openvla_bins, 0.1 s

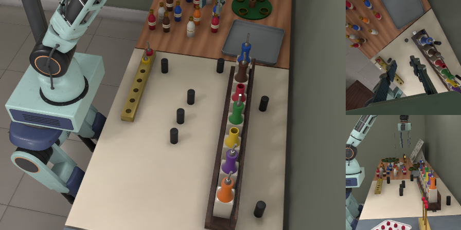R 123 -360 1326, 1 63 78, 83 43 -36, 48. Base. Camera 1903, 0 -63 -77

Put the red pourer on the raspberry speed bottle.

112 128 138 128 128 128 88 128 128 128
